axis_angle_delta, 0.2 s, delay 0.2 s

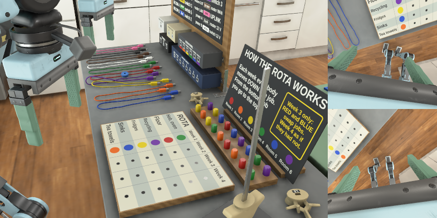R 492 -108 1043, 0 0 -100, 0 -100 0, 110. L 400 265 1047, 0 0 -100, 0 -100 0, 110. Base. Camera 777 -472 1307, -23 83 -51, 97 26 -1

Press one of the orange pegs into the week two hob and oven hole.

right position: 0.0 0.0 0.0; rotation: -0.47 0.87 -0.13 0.1
left position: 0.0 0.0 0.0
base: 1.9 6.3 -12.0
